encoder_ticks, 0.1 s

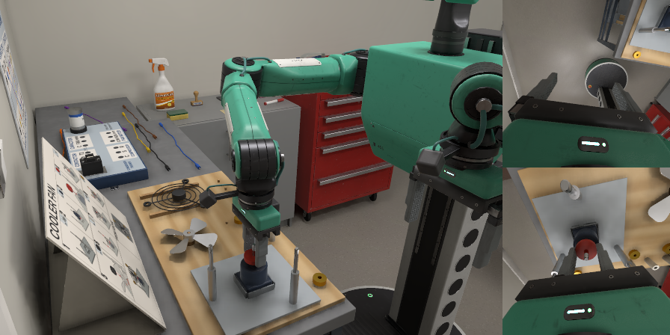R joints 94 3 -99 76 -84 82 -109, 609 91 101, 0 0 -100, 1 -100 0, 39. L joints 112 73 -91 123 107 -103 52, 436 356 264, 0 0 -100, 0 -100 0, 110. Torso joints 626. Base. Camera 903 650 605, -41 -80 -44, -89 45 1
3117,2084,917,2907,1092,2981,810,39,3324,2879,1008,3452,3260,880,2641,110,626,0,0,2048

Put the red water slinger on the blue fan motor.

3112,2085,914,2908,1088,2977,810,29,3324,2879,1008,3453,3260,880,2641,110,626,0,0,2048
